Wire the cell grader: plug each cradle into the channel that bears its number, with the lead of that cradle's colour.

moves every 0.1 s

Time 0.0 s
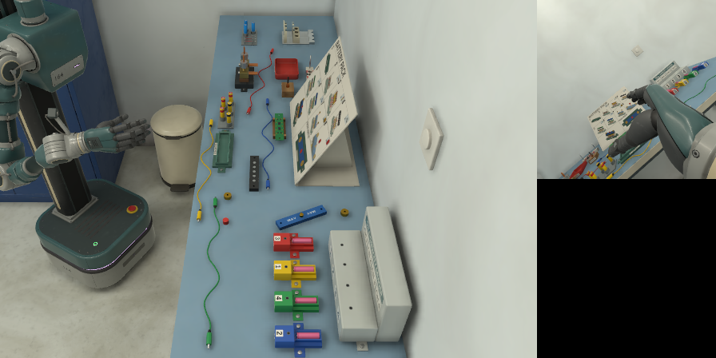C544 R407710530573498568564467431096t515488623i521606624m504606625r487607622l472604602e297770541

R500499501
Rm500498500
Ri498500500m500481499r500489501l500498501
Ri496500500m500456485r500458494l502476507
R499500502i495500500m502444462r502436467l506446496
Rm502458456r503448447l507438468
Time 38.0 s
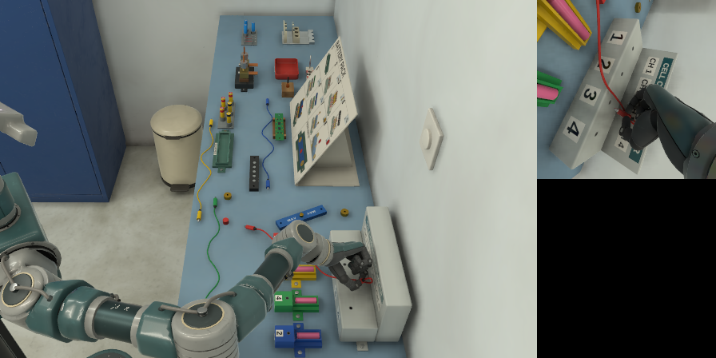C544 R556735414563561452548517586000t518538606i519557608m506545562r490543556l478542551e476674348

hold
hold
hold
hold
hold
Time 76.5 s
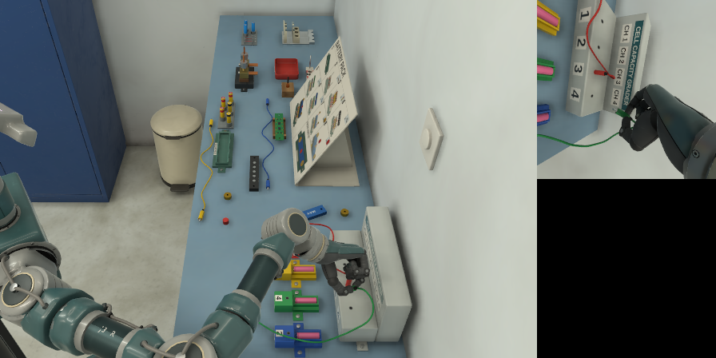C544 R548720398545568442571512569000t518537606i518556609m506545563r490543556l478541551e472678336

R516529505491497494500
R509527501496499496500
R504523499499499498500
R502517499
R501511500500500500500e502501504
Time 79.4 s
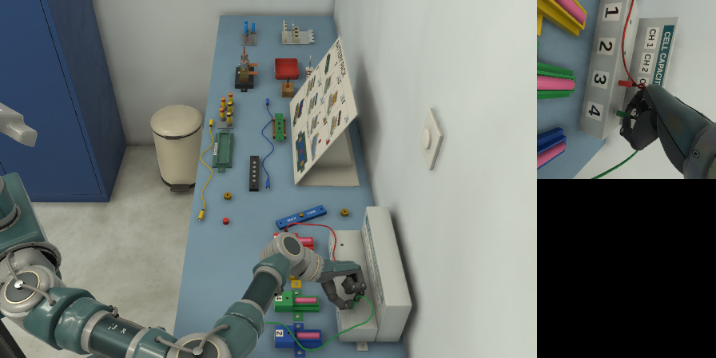C544 R550737402552565444570505571000t517539606i518559610m506545563r490543556l478541551e474684338

hold
hold
R496504502501499500500
R495505502503499499500
R494506502504500499500
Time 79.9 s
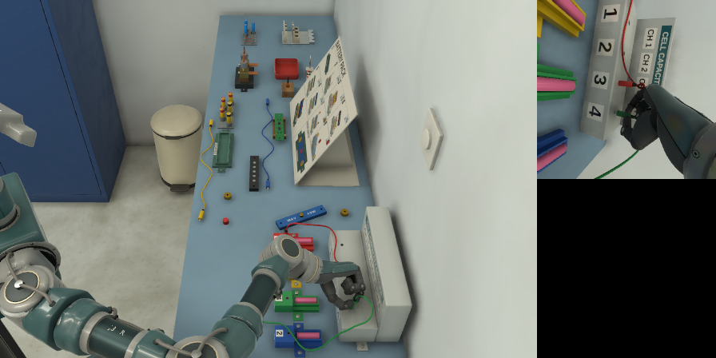C544 R550737402553566446570502572000t516540606i518559610m506545563r490543556l478541551e473685337

R494508502504500499500
R495509501503499500500
R496511500502499500500
R497512499
R498511499
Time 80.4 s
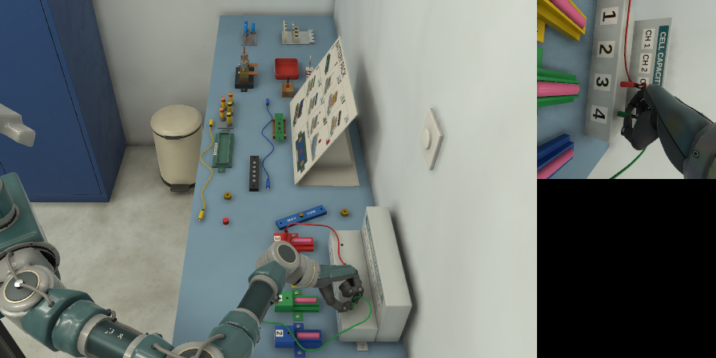C544 R549739402555567450570497572000t515540605i518560610m506545563r490543556l478541551e473686336

R497511500
hold
hold
hold
R499504501t507523482i508469476r500500501l500500501
R501499502t505511492i504481487m500499505r500499502l500500503
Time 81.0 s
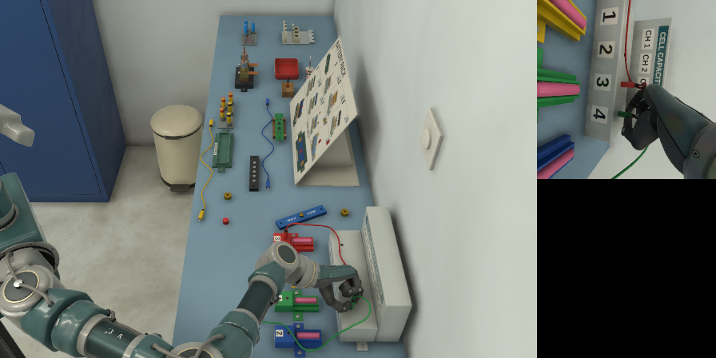C544 R549739402555567450570497572000t515540605i518560610m506545563r490543556l478541551e473686336

R501498502t503495500i501499496m500499508r500499505l501498507
Rt502489501i500507498m500500508r500498505l500499505
R498499500t501489502i498509499m500500503l500499503
R497498499t500490502i498509501m500500502r500500502l500500502
Rt500497500i499506500m500500502r500500502
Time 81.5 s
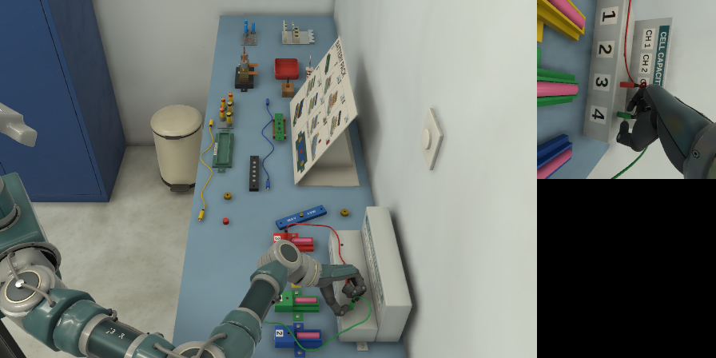C544 R549739402554568450569498572013t517527607i517566607m506544571r490541562l478540557e473686336

Rm500499503r500500502
R496496502t500502499r500500502l501500501
R494491504t500501500m500500502r500500502
R493481506i500499500m500500501
R491472507501500501500i500498501r500499501l500499501
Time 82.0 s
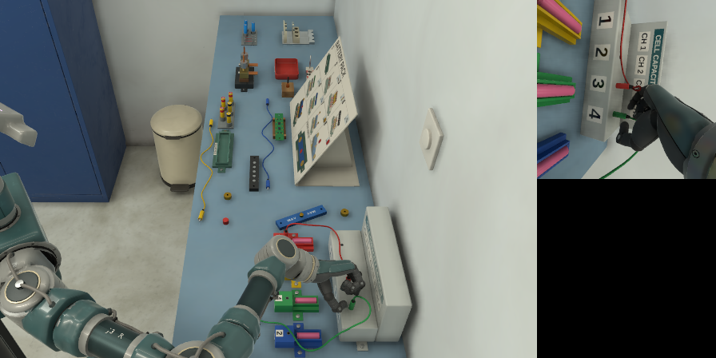C544 R548736403554567450569498572014t517527606i517570607m506543574r490541565l479540559e473685336

R486468509503499502500i500497501r500499501
R479468512507498504500
R472472515510497507500i500498500
R468477517513497509500
R465485518514496510500
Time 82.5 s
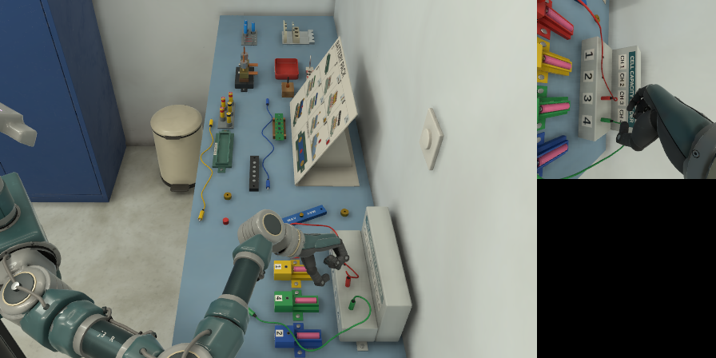C544 R537721410550577460567495574012t517528606i517567608m506543574r490540566l478539560e470681332

R462491518514496510500e493497490
R461497518514496509500
R461500518514496509500
R463507516514496510500
R467514514514496510500
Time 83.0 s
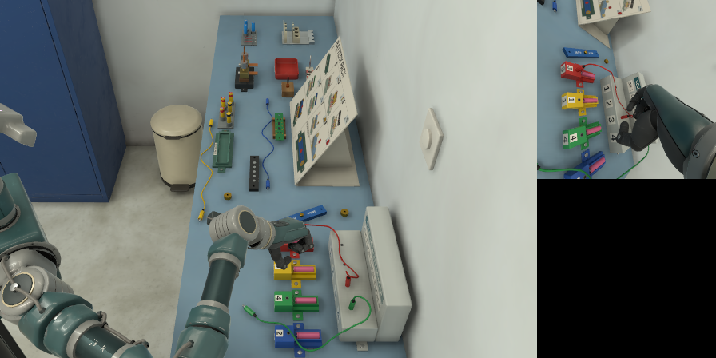C544 R515719421535593489563485576012t517528606i517566608m506543574r490540566l478539560e467682326

R471523513514496510500
R475529511514496509500
R479530509512497508500
R483528507511497507500
R487522505508497506500
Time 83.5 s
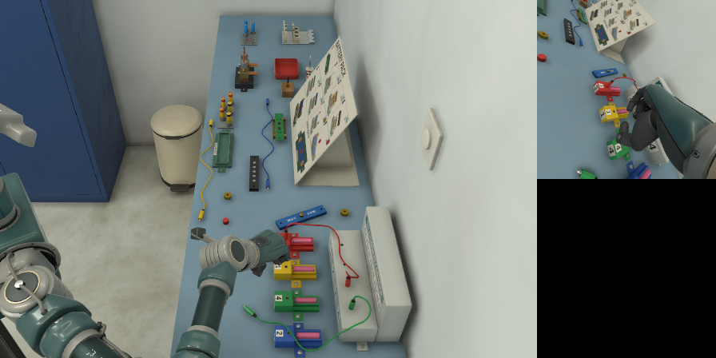C544 R502734428519597514561477576012t517528606i517566608m506543574r490540566l478539560e463688321

R491515504506498504500
R494507503
hold
R499499500500500500500
hold
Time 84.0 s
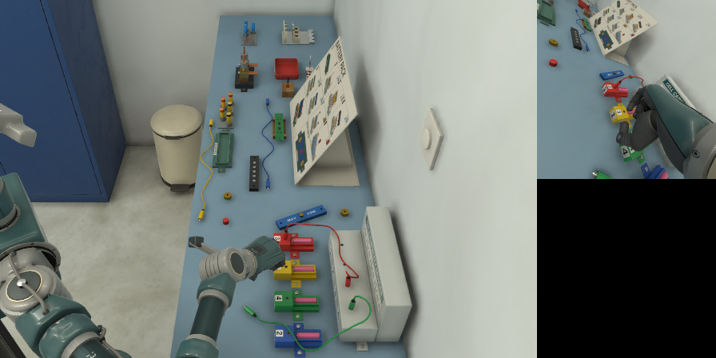C544 R499738429515597520560475576012t517528606i517566608m506543574r490540566l478539560e462690320

hold
R496505493499504501500
R493511485498507501500
R490517476498511502500
R488522470497514503500
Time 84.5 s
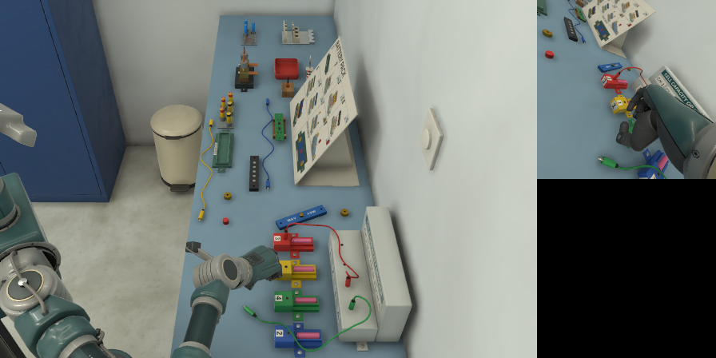C544 R497743423515597516568478570012t517528606i517566608m506543574r490540566l478539560e459691316

R486525467497515503500
R486526467497515503500
R490523477497511502500
R495519489498505501500
R498514497499502501500
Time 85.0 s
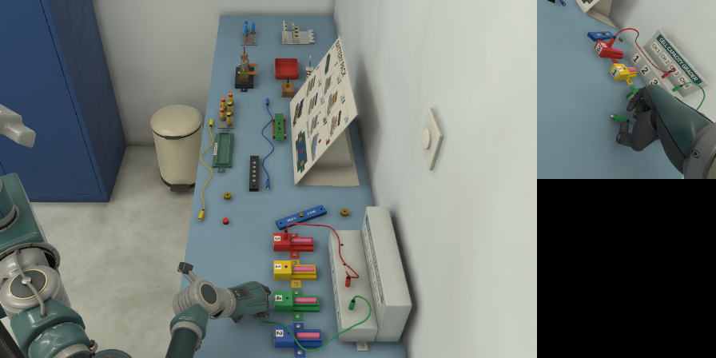C544 R492755409514599509582483554012t517528606i517566608m506543574r490540566l478539560e453693310

R499508500
R498504501
R498502500
R499501500
hold
hold
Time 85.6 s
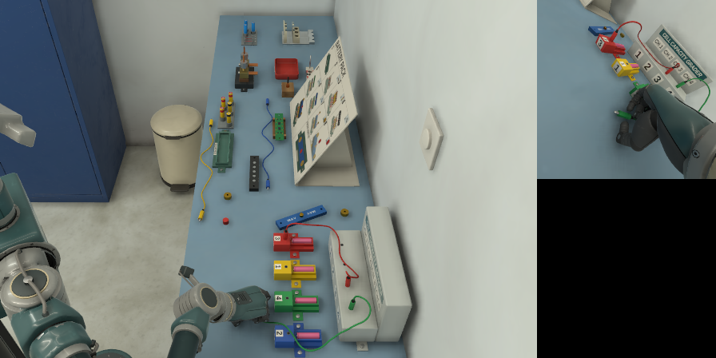C544 R492758408513599508583485554012t517528606i517566608m506543574r490540566l478539560e453694311

Rt500502501i500497500
Rt500504501i501495500
Rt500504500i501495500
Rt500503500i501494500
Rt500502500i500495500
Rt500502500i500495500
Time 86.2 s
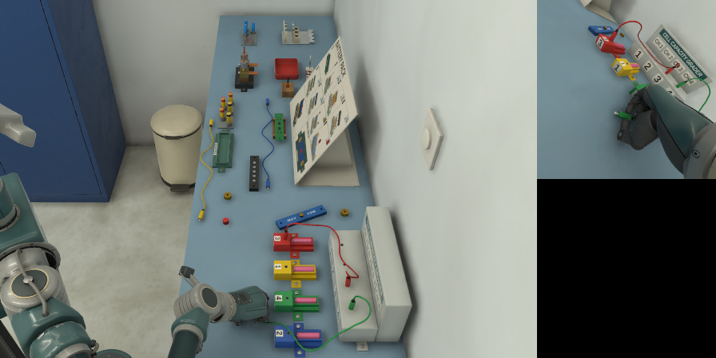C544 R492759408513599508583485554005t517532606i518560608m506543574r490540566l478539560e453694311

Rt500502500i500494500
Ri500499499
Rt501510495i502489493m500500498r500500499l501501499
R498501500t503521486i505480484m500500497r500500497l501500497
Rt505528479i507474477m500500497
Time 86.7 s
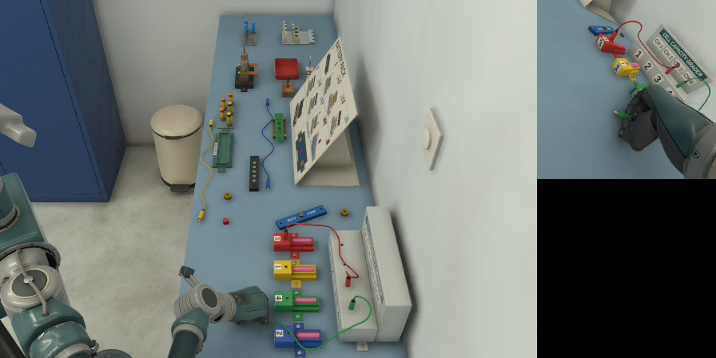C544 R492759408513599508583484554000t518535605i519556608m506543573r490540565l479539559e453694311

Rt504526481m500500497r500500497l501500497
R499500501t504527480i507473477m500500497r500500497l501500497
Rt503527481m500500497
Rm500500497r500500497l500500498
R499500500m500500497r500500497l500500498
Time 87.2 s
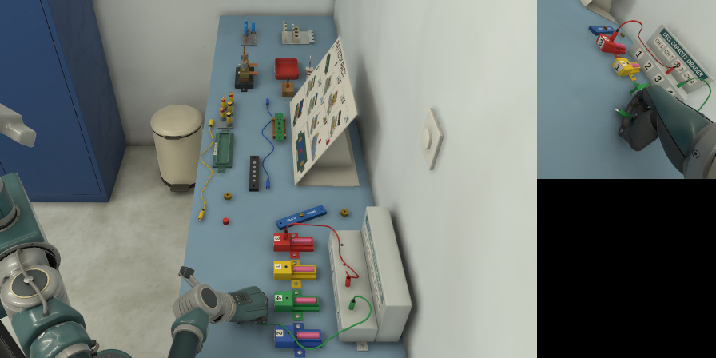C544 R492759408513599509583484554000t518537605i519556608m506543568r490540560l479539555e453694311

R499501500
Ri507472476m500500497r500501498l500501498
hold
hold
R499501500m500501498r499501499l500501499
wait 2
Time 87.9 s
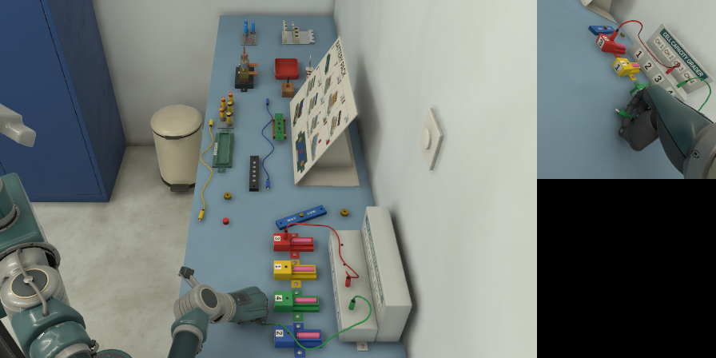C544 R492759408513599509583484554000t518537605i519556608m506544563r490541557l478541551e453694311

R499495500r500502499l500501499
R499489500
R499481501499500499500
R500474501496499498500
R503467502491498497500
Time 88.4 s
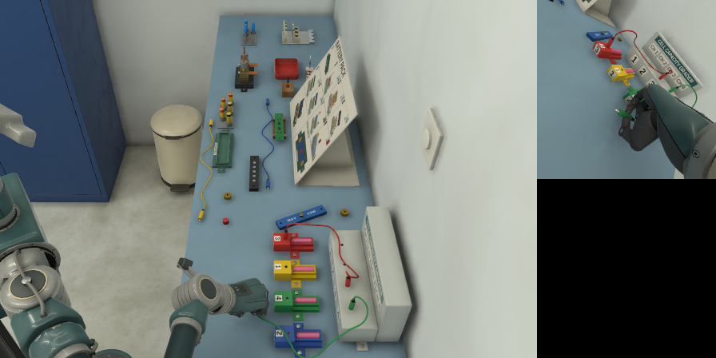C544 R493750408515599504582485555000t518537605i519556608m506544563r490543556l478542551e453693310

R505462502487498495500
R505460503484498494500
R505460503482498494500
R506459503482498494500
R507460503482497493500e519483525
